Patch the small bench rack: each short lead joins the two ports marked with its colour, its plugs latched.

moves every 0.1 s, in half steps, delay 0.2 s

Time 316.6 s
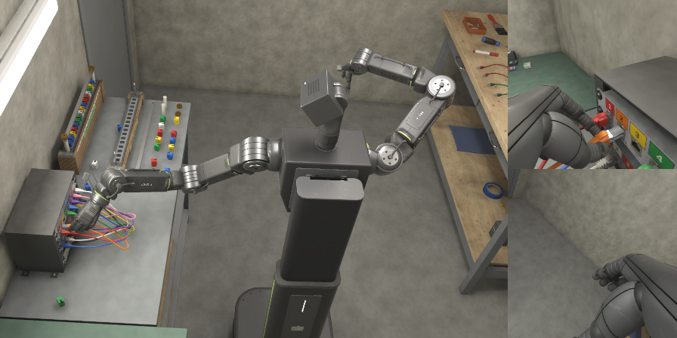C546 R617807678500600500497500600080t513490603i518589604m503590605r489590602l476588586e681762611 L383854519438579496510513599003t513472604i513450606m505463556r492465550l482466545e477849575

L490494497502502502500
L490496499
L490496499
L490496499
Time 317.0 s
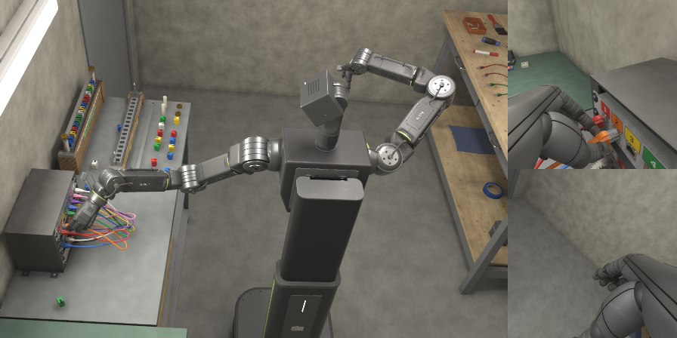C546 R617807678500600500497500600080t513490603i518589604m503590605r489590602l476588586e681762611 L381854519438579497511512599003t513472604i513450606m505463556r492465550l482466545e476848574

L492496498
L498498498
L506498498t501492498i502508497
Lt501491498i502510497m500500499r500500499
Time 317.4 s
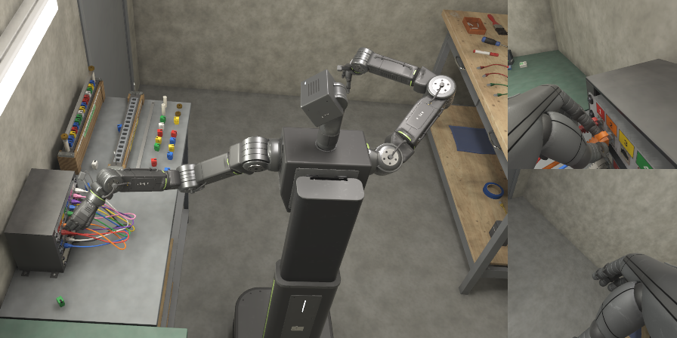C546 R617807678500600500497500600080t513490603i518589604m503590605r489590602l476588586e681762611 L379854519438578497511512599003t512472604i513450606m505463556r492465550l482466545e474847574

Lt501492498i501509497
Lt500494499i500507498
Li501507498
Lm500500501
hold
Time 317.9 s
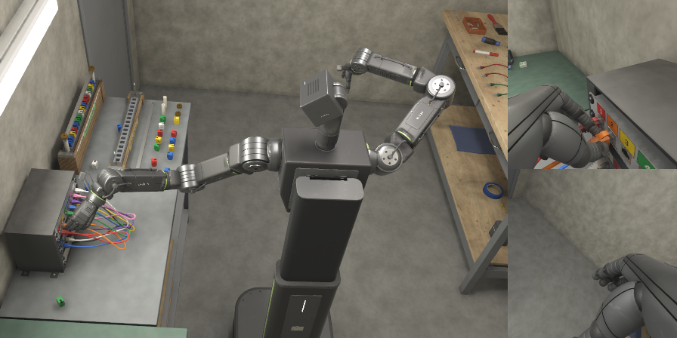C546 R617807678500600500497500600080t513490603i518589604m503590605r489590602l476588586e681762611 L380854519438578497511512599003t513472605i513450606m505463555r492465549l482466545e475847574

Lt500495498i501507498
L508494500t500498499i500503499
L512488499t500501500i499500500m500500499
L520478501t500501500i500499500
L526468505500502500500t500502500i500498500
L527470523500508500500t500504500i500496500m500500501r500500501l500500501
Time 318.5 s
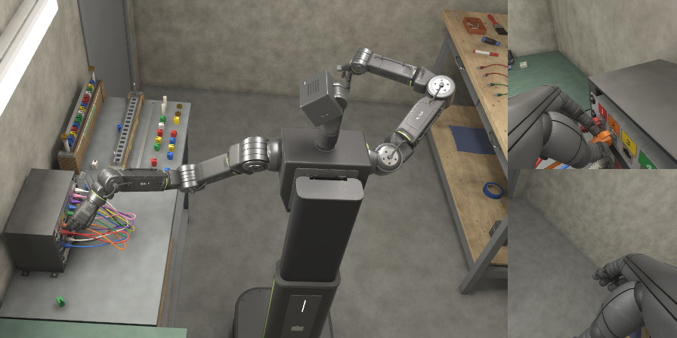C546 R617807678500600500497500600080t513490603i518589604m503590605r489590602l476588586e681762611 L381853519438578497511512599004t513472605i513449606m505463556r492465549l482466545e475847574

L524476545502514502500t500505500i500494500m500499503r500502502
L520484573502522502500i500496500r500502503
L519488595502528504500t500502500m500499503r500501503l500500501
L518492613500534504500m500500502r500501502l500500501e548524538
